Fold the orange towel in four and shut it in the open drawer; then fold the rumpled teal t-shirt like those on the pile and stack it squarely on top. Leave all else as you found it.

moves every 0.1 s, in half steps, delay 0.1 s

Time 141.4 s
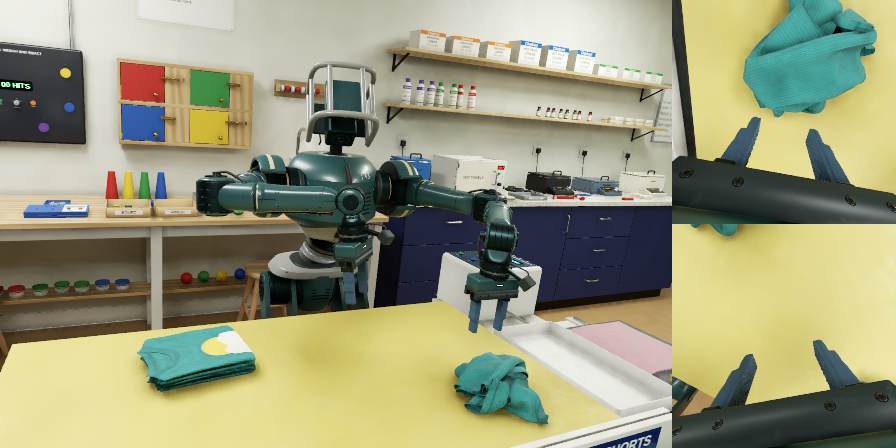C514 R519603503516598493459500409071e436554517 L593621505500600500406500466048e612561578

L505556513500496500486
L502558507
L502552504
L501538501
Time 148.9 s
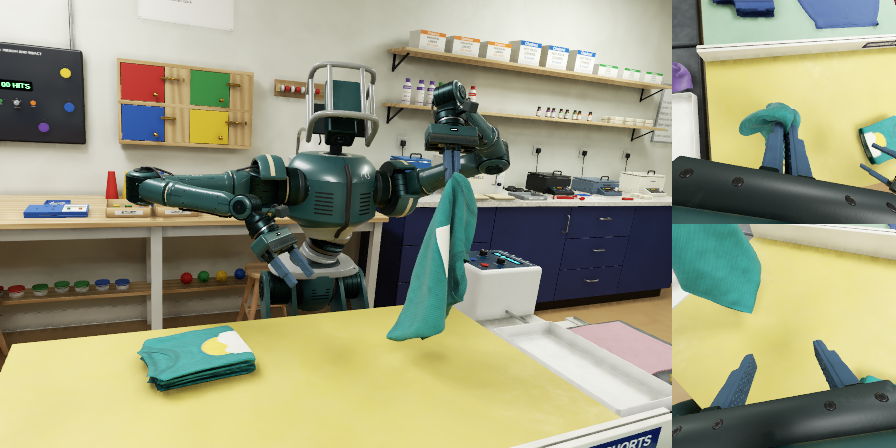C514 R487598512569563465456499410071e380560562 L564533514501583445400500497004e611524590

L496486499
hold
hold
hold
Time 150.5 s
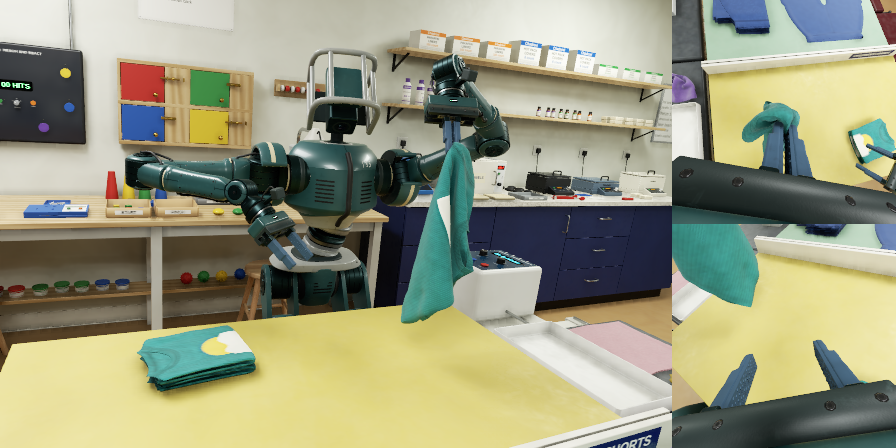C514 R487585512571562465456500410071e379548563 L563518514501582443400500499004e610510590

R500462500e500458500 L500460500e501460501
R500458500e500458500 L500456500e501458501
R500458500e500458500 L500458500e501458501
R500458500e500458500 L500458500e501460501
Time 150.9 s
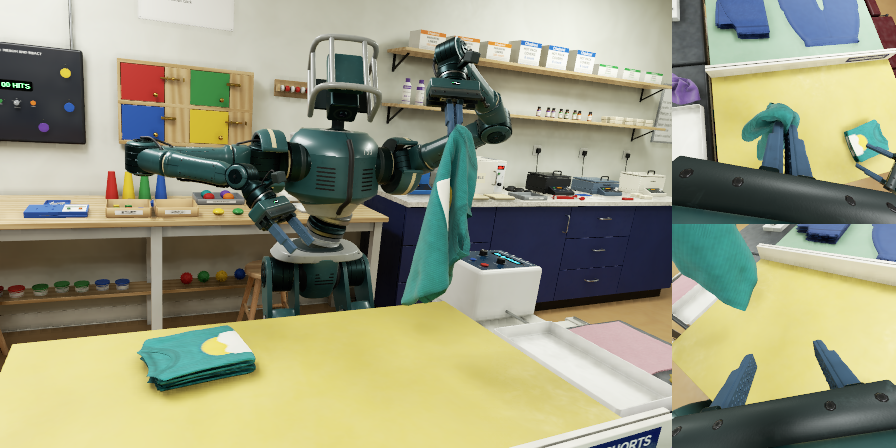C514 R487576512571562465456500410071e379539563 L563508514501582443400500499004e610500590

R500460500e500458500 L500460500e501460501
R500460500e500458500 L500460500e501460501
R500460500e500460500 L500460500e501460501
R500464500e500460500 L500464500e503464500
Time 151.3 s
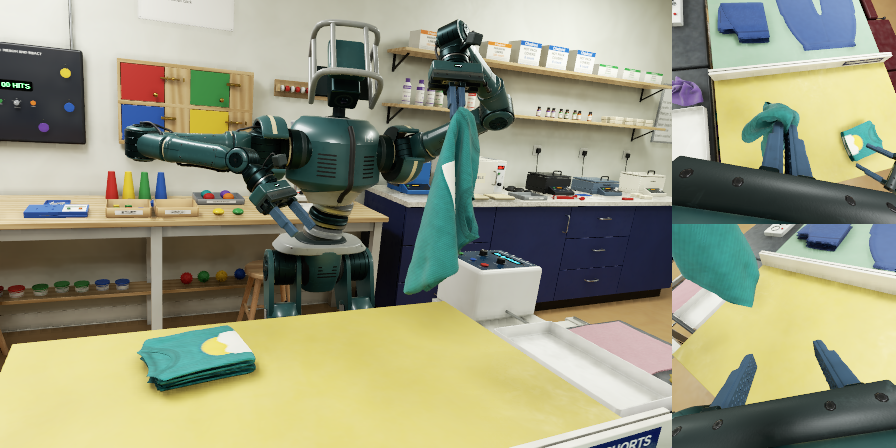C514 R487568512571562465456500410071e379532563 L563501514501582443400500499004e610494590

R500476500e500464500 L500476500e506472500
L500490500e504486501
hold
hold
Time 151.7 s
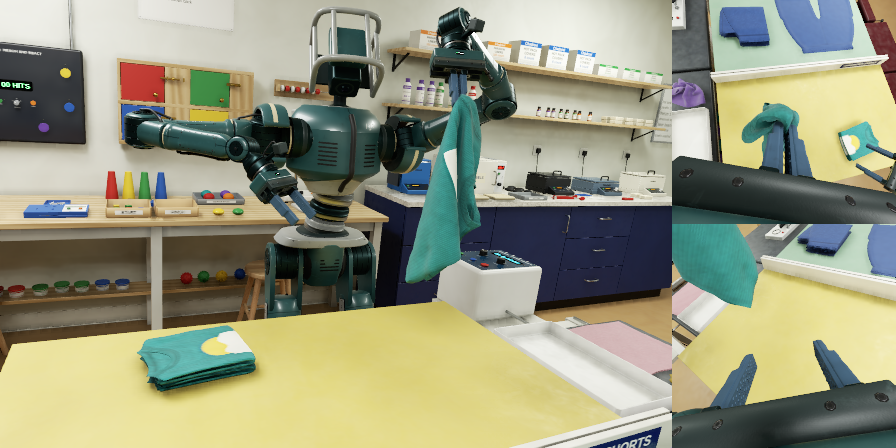C514 R487563512571562465456500410071e379525563 L564496514501582443400500499004e610488590

hold
hold
hold
hold
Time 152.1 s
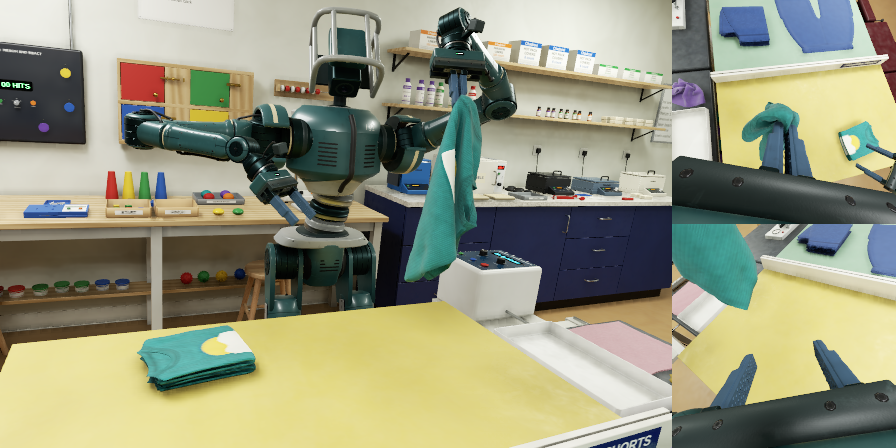C514 R487563512571562465456500410071e379525563 L564496514501582443400500499004e610488590

hold
hold
hold
hold
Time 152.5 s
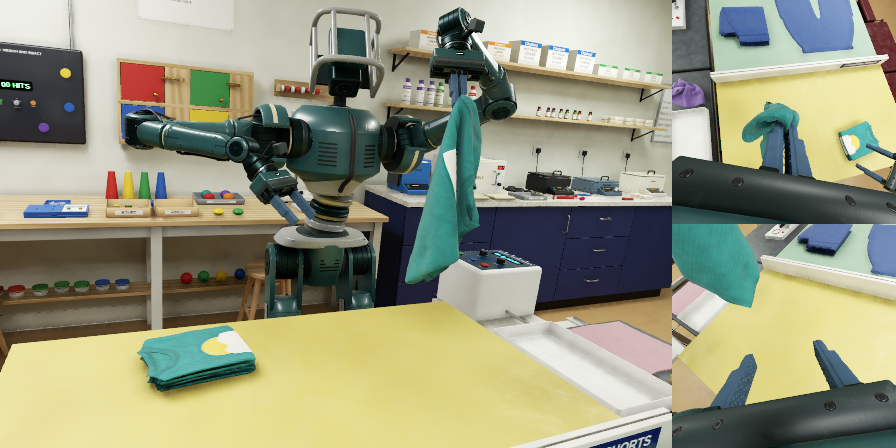C514 R487563512571562465456500410071e379525563 L563496514501582443400500499004e610488590

hold
hold
hold
hold
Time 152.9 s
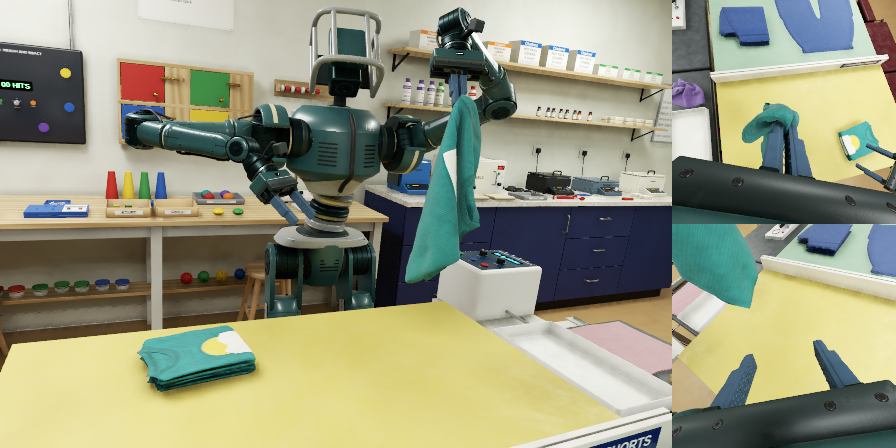C514 R487563512571562465456500410071e379525563 L563496514501582443400500499004e610488590

hold
hold
hold
hold
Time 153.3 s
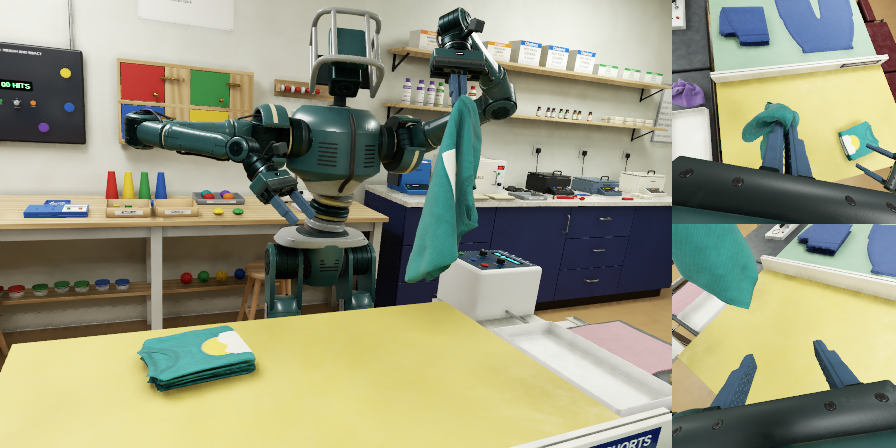C514 R487563512571562465456500410071e379525563 L563496514501582443400500499004e610488590

hold
hold
hold
hold
hold
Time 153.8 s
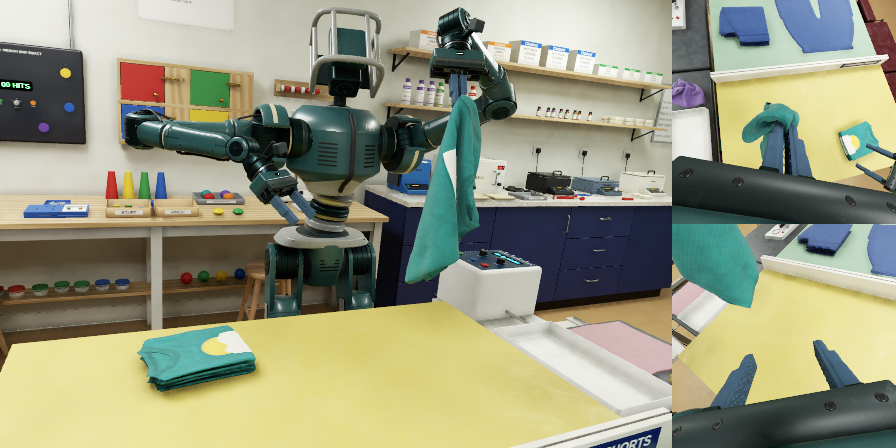C514 R487563512571562465456500410071e379525563 L563496514501582443400500499004e610488590

hold
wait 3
L501498501500496500500
L501496501500490500500
L501494501501484501500
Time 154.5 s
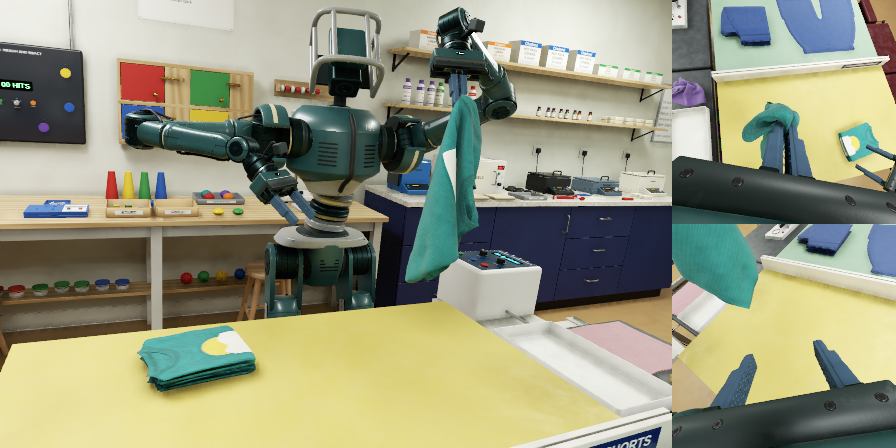C514 R487563512571562465456500410071e379525563 L564495514503582443400500495004e610487590

L504492501501478501500
L507492501501474501500
L507492504501472501500
L507490504503472503500
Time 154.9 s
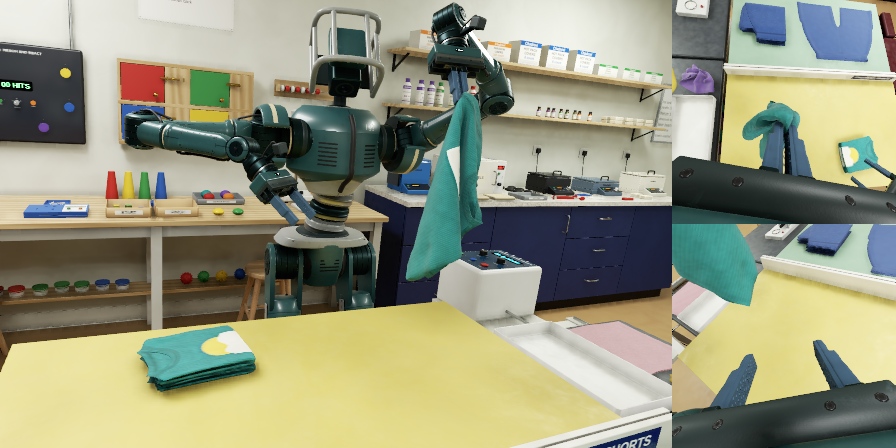C514 R487563512571562465456500410071e379525563 L565494515511583446402499479004e608485590

L507490504503472503500
L506490503501472501500e479474502
L504490504501470501500e475464509
L504490504503470503500e472464512
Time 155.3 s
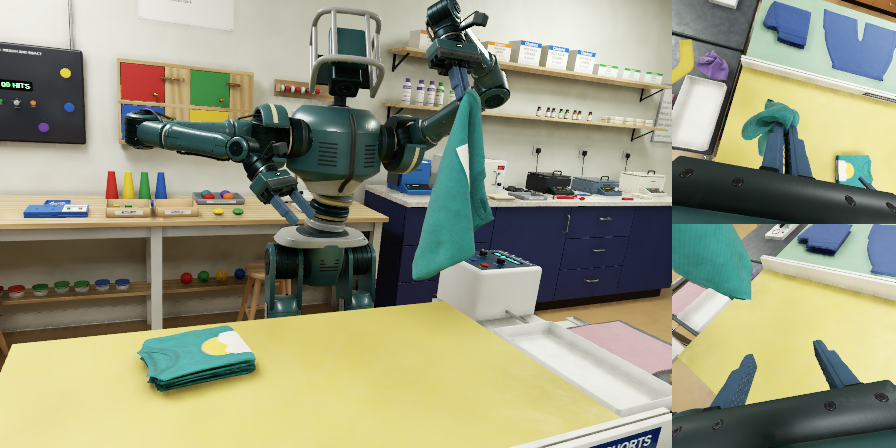C514 R487563512571562465456500410071e379525563 L566492515521584450409498459004e603480589

L504492504503472503500e472466512
L507492504501472501500e472468509
L506490506501472501500e470470508
L504490504501472501500e470476502
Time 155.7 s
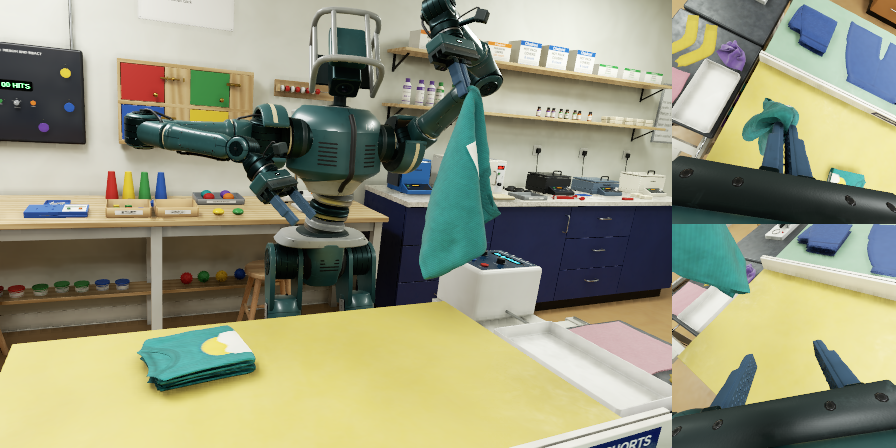C514 R487563512571562465456500410071e379525563 L568490516530586458422498438004e596472592

L504490504503472500500e468478502
L504490504504472501500e466476504
L503492506503472503500e465476505
L504492507501472501500e463478506
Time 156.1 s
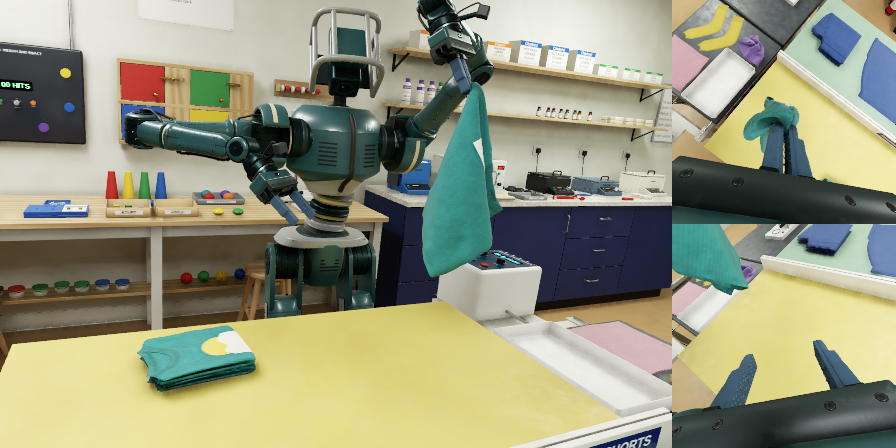C514 R487563512571562465456500410071e379525563 L568488517537587468437498423004e589466593

L506490506501472501500e460480504
L504490504501472501500e462482499
L502492504501474501500e469490495
L502494504501480501500e477494495
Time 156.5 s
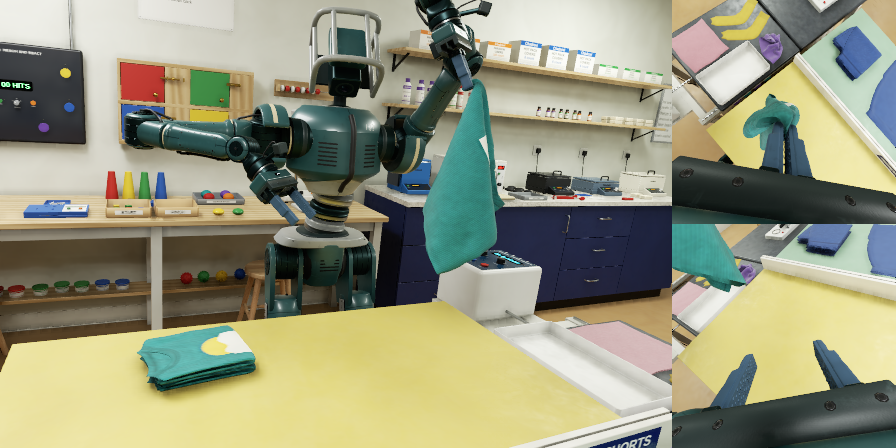C514 R487563512571562465456500410071e379525563 L569486518542588477454499411004e581463593

L503496503501488501500
hold
L500500500
hold
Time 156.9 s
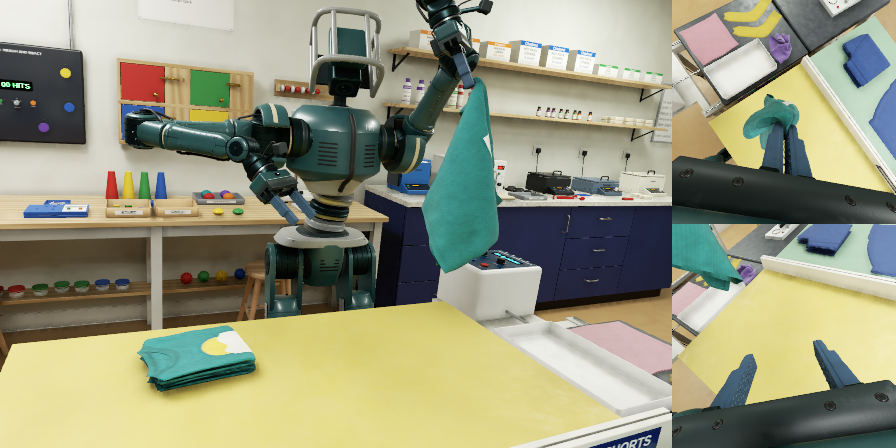C514 R487563512571562465456500410071e379525563 L570485519542588480459499409004e579463592

hold
hold
hold
hold
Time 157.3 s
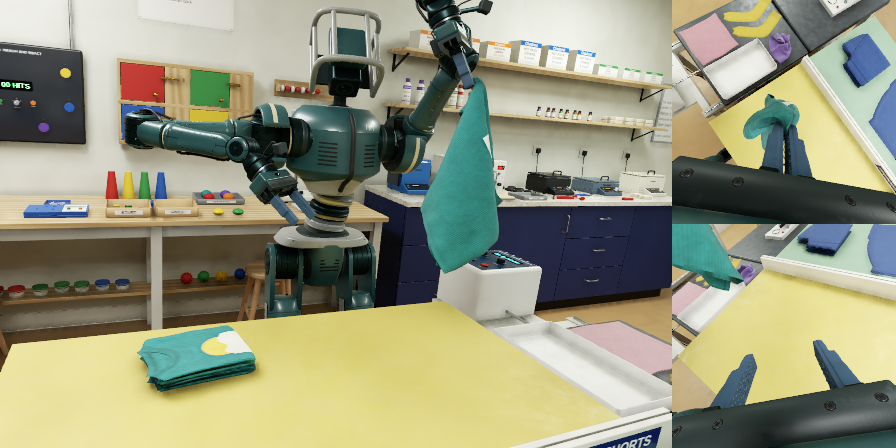C514 R487563512571562465456500410071e379525563 L570485519542588480459499409004e579463592

hold
hold
hold
hold
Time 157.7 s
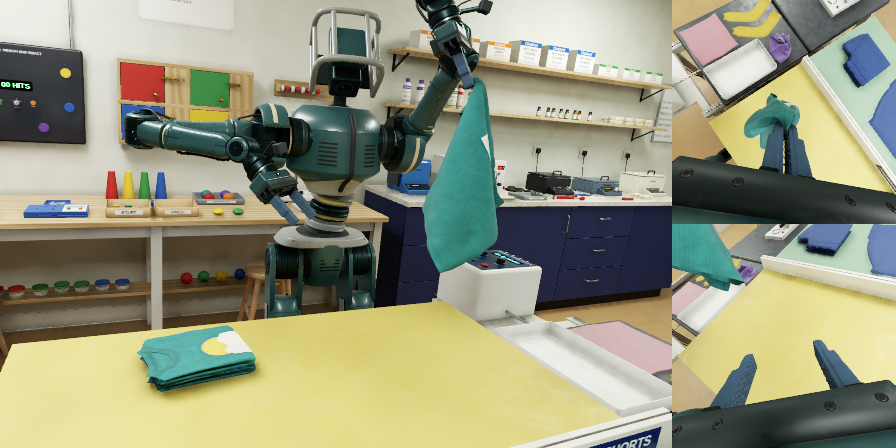C514 R487563512571562465456500410071e379525563 L570485519542588480459499409004e579463592

hold
hold
hold
hold
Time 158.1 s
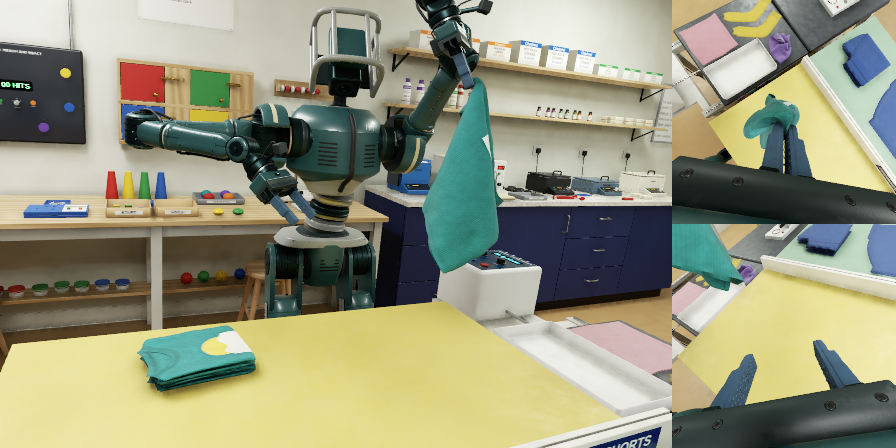C514 R487563512571562465456500410071e379525563 L570485519542588480459499409004e579463592

hold
hold
hold
hold
hold
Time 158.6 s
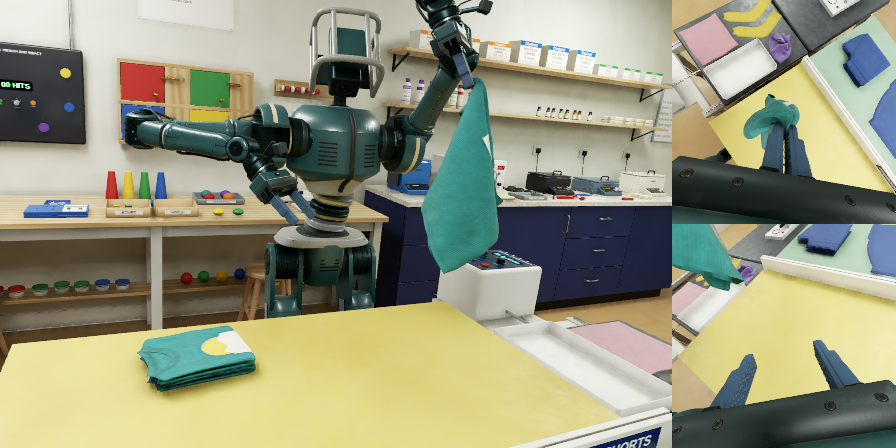C514 R487563512571562465456500410071e379525563 L570485519542588480459499409004e579463592

hold
hold
hold
hold
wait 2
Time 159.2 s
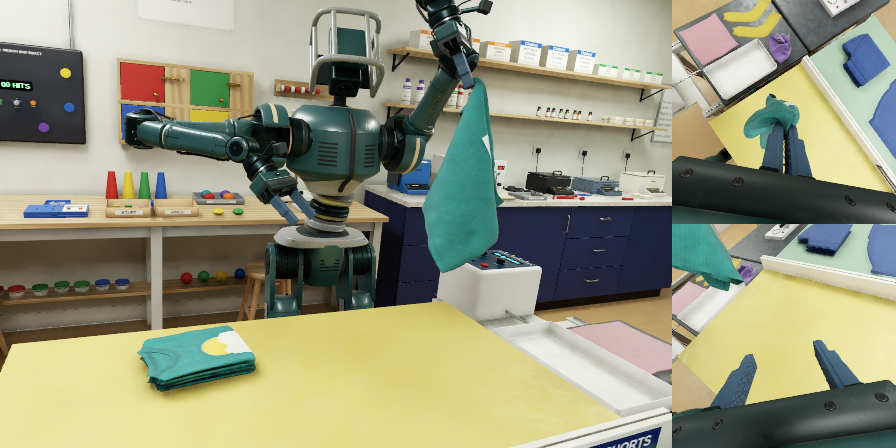C514 R487563512571562465456500410071e379525563 L570485519542588480459499409004e579463592

hold
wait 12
R510504501497500497500
R521510501496500493505
R538516503494500489500
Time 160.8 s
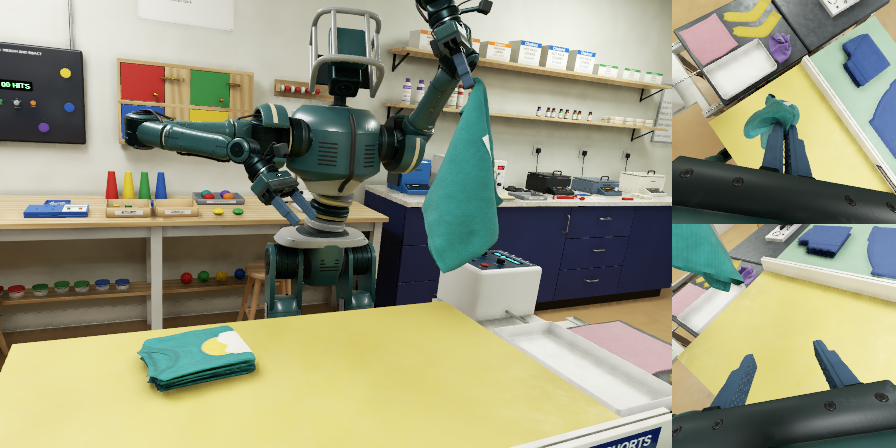C514 R489564512572559464456500410075e380525561 L570485519542588480459499409004e579463592

R552522506493500485505
R561526506491500483500
R561526506491500483505
R548520505493500485500
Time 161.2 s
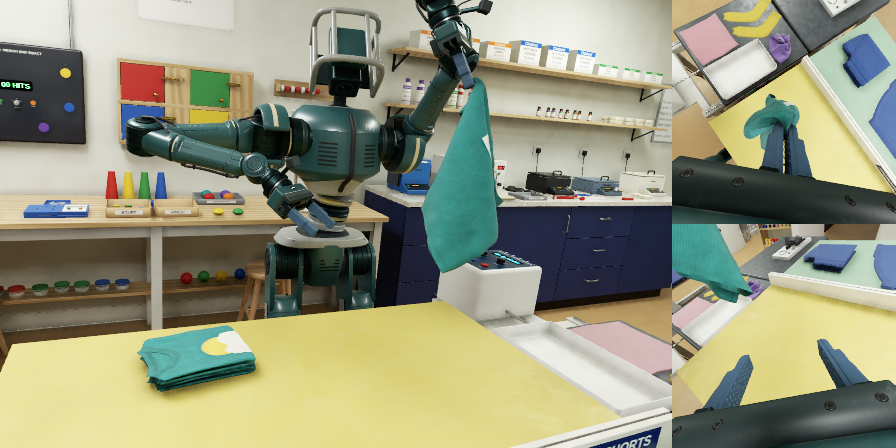C514 R501569514578548461456500410085e386530551 L570485519542588480459499409004e579463592

R534514505494498489500
R527510504496498490500
R527510504497500492500e514540488
R530510504496500493505e514562497
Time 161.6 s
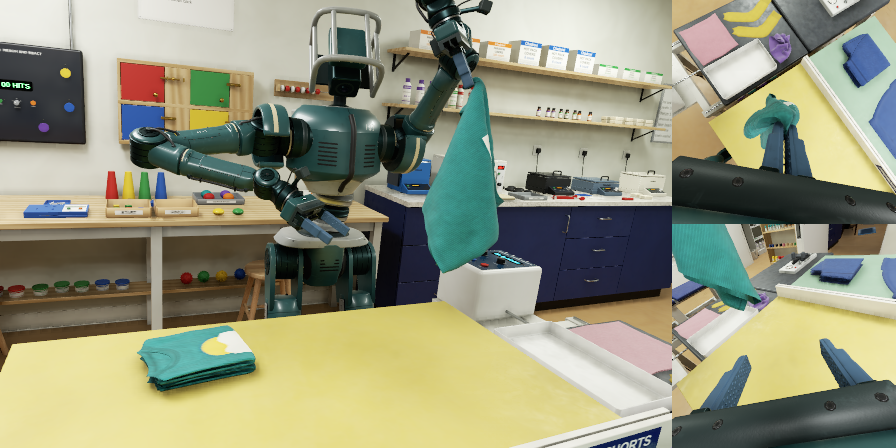C514 R508572515582541461457500410085e389537547 L570485519542588480459499409004e579463592

R530512504494500492500e516578507
R528514502496500490500e519586515
R530514504496500490500e520588522
R533514504496500490504e526590528
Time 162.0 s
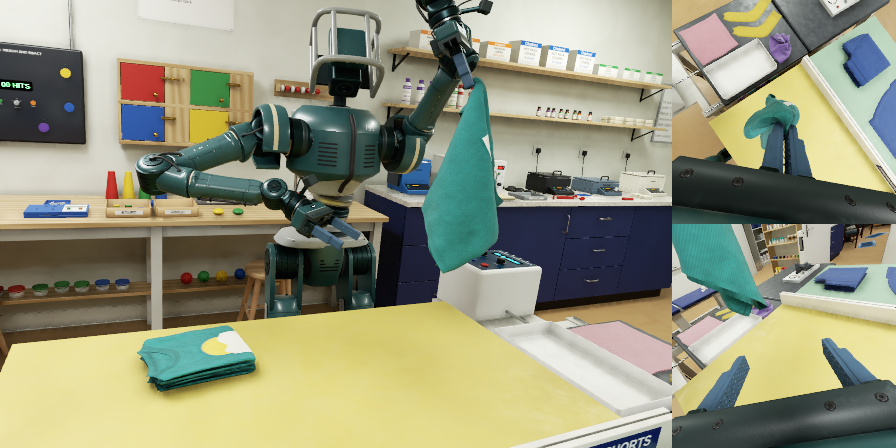C514 R515575516585534460457500410090e394555549 L570485519542588480459499409004e579463592

R544518506493500487500e545614543
R555524506491500483504e564630561
R560526507491500480500e572620569
R557524507491500483500e569594564
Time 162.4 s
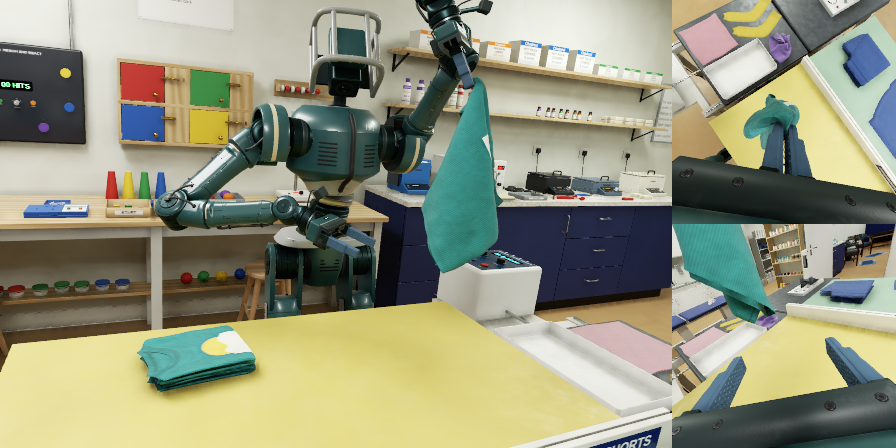C514 R526580517588521458457500410098e406580561 L570485519542588480459499409004e579463592

R543518505493500487500e555562547
R527512504497500492500e533534529
R511506503498500496500
R503502503499500499503
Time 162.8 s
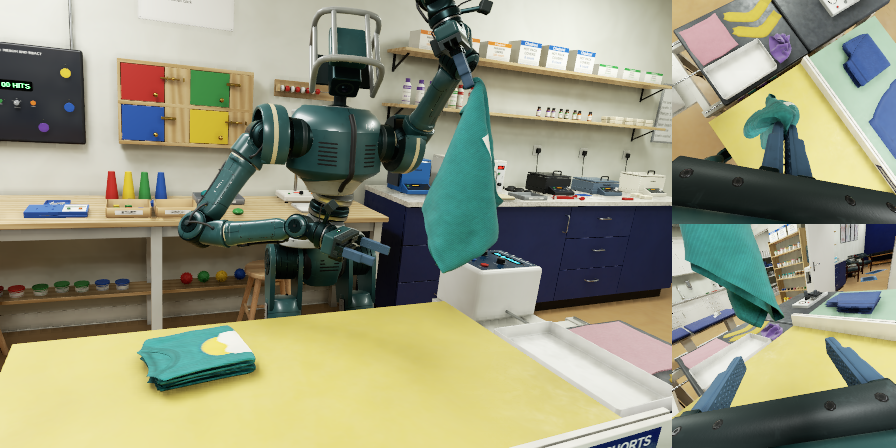C514 R533583518589514458457500410098e414589568 L570485519542588480459499409004e579463592

hold
R500500500
hold
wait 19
R506498497500500500494
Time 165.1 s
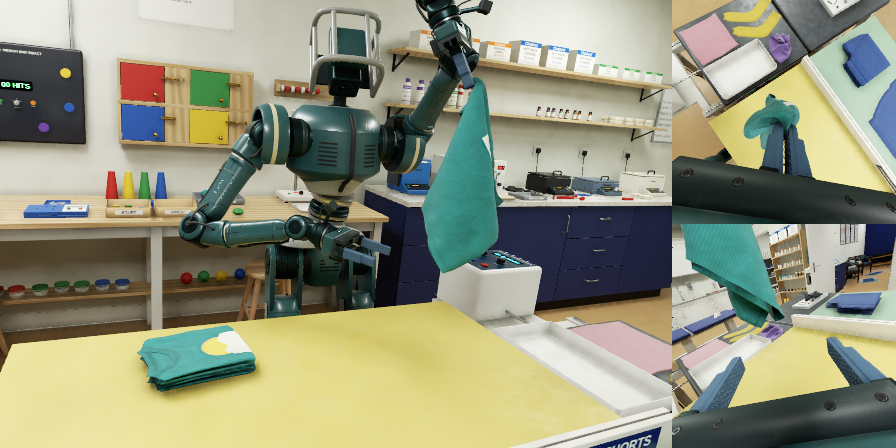C514 R533583518590513458457499410101e414589568 L570485519542588480459499409004e579463592

R515498493500498500480
R527498487
R535496481500498500480
R541496478501498501500
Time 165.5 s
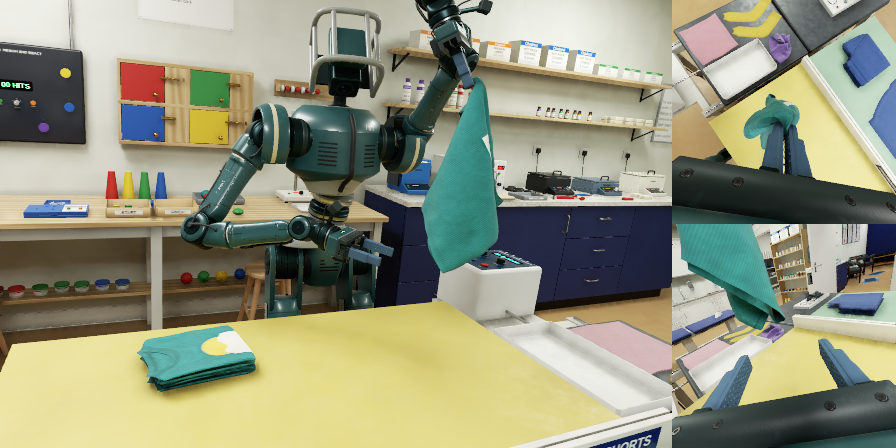C514 R537582516590513458458500409077e419590564 L570485519543588480459499409004e579463592

R543496478501498501480
R545496479
R543498481500498500485
R543498481
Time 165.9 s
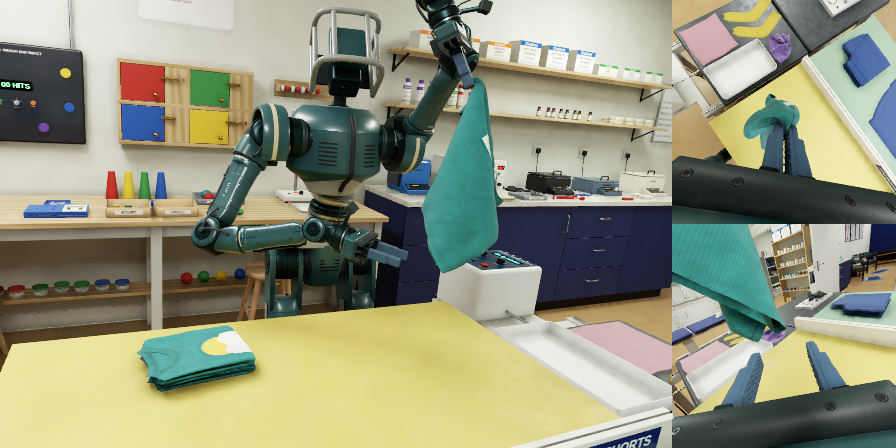C514 R546581511590514460459500409048e428590557 L570485519543588480459499409004e579463592

R545496479500498500500
R543498481
R539498485
R529498489
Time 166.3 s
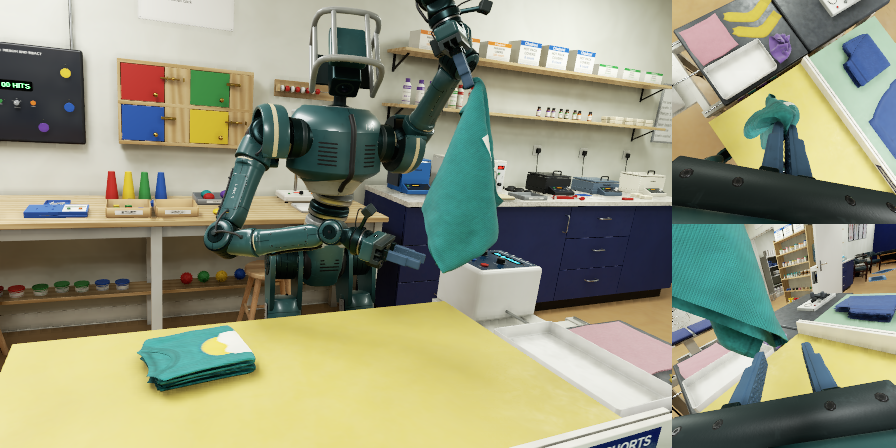C514 R556581507591514461461500408043e438590552 L570485519543588480459499409004e579463592

R518498493
R508500497
R503500500
hold
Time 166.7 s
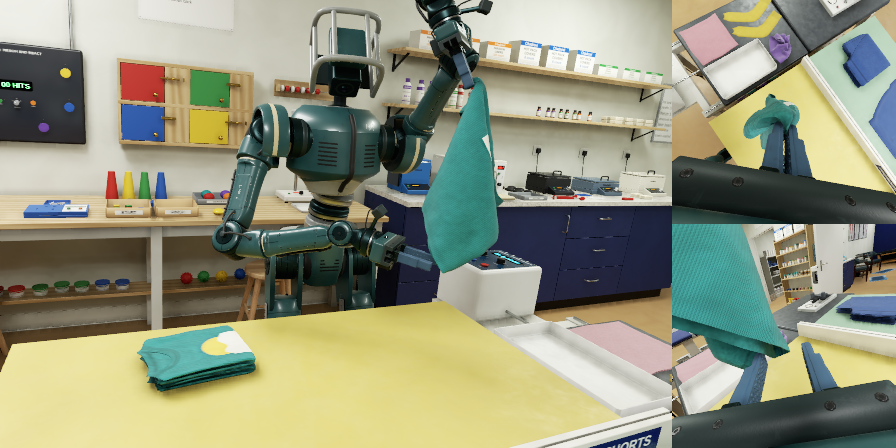C514 R560581506591514461461500408043e440590551 L570485519542588480459499409004e579463592

hold
R510500498
R521500498
R525498497
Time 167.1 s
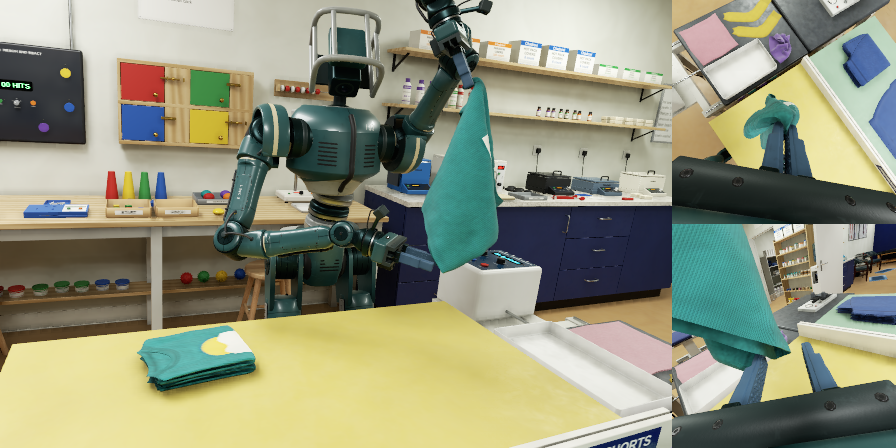C514 R561581505591514461461500408043e441590551 L570485519542588480459499409004e579463592

R524498492
R521500490
R521498490
R513498493
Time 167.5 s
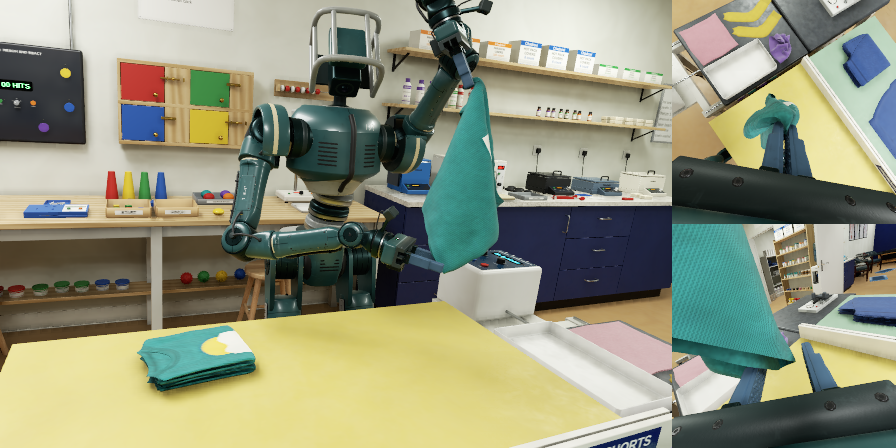C514 R567580503591514461461500408043e447589549 L570485519542588480459499409004e579463592

hold
R500500500
hold
hold
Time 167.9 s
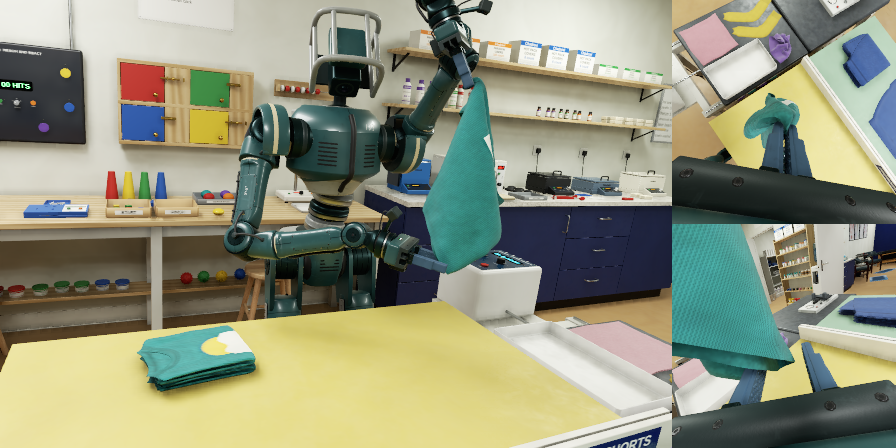C514 R567580503591514461461500408043e448589549 L570485519542588480459499409004e579463592

hold
hold
R500500500500500500460
R500500500500500500460
R500500500500500500460
